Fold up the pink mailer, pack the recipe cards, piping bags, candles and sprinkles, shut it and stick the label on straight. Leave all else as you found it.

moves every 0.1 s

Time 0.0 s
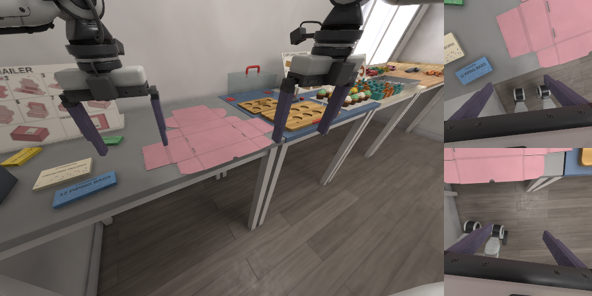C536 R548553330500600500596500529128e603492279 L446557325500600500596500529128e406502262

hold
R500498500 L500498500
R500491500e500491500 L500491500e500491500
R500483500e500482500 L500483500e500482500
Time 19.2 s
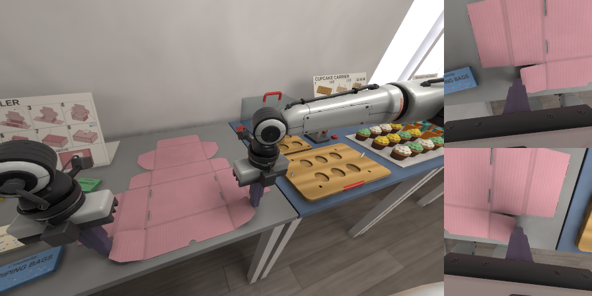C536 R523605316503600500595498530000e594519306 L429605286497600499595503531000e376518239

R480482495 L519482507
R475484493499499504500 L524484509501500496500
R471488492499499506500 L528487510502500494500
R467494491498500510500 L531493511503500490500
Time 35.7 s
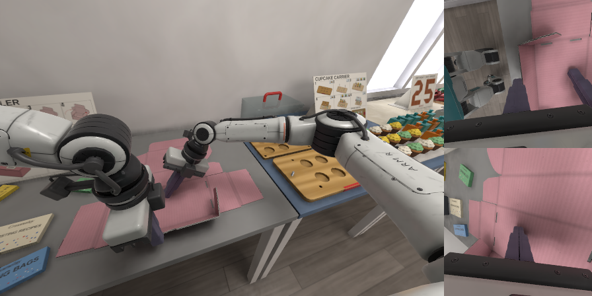C536 R451609327445582483578558524000e560543318 L462596285500600500471500596000e400500256

R523489504501500494500 L485501468500512500500
R543486512503500491500e522477498 L461494471500523500500
R551486515503499489500 L449492475499528500500
R553486514503499489500 L446494481499530500500
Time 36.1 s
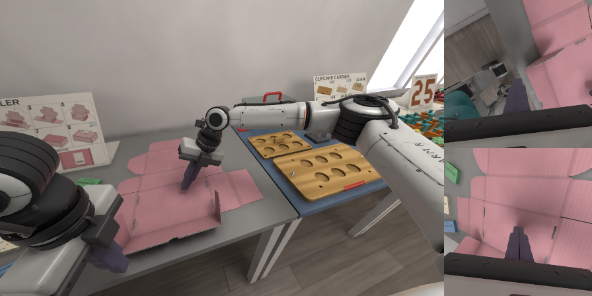C536 R469603332456589486585546527000e568535317 L446594273501600501505499600000e385502241

R554488514503500489500 L445497492499530500500e462527452
R554489514503500489500 L443500503499530501500e472526459
R555492512503499488500 L442501510499530501500e479526466
R556496511503499488500 L442503513499529501500e485523472
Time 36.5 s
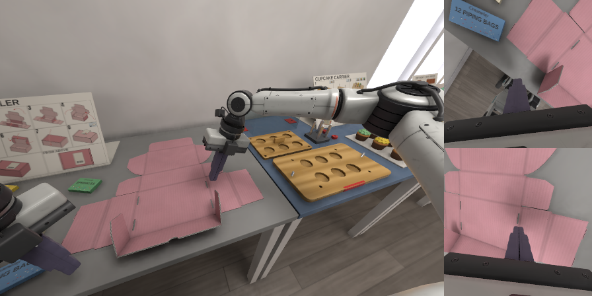C536 R490599337469595491590532528000e580529314 L424594274502600500543499590000e371515221

R557498509503500489500 L444507518500529502500
R558499508503500489500e525491488 L447511523500530502500
R557502509503500488500 L452516529500530501500
R556506509503500487500 L455521533500529501500
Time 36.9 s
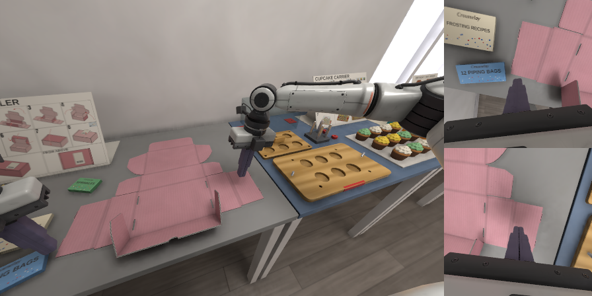C536 R519599341488599496595513529000e592526309 L399599286502600499582499558000e368522217

R553517509503500488500 L457523535500529501500
R546526508503499489500 L461522534501527501500
R527526504e505504498 L476521521501517501500
R507521501e499503501 L492520508e499510507
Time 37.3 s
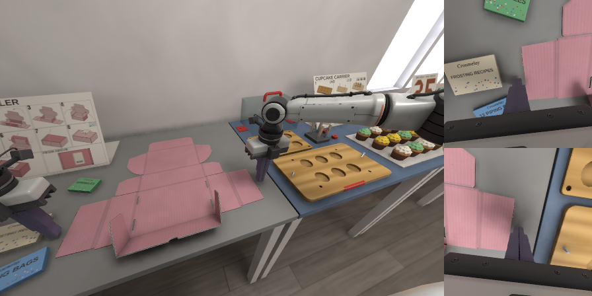C536 R534609343500600499595501530000e598528305 L386609297501600499595499530000e369526225

R499514500 L499515502
R499510500 L500510501
L501505501
hold
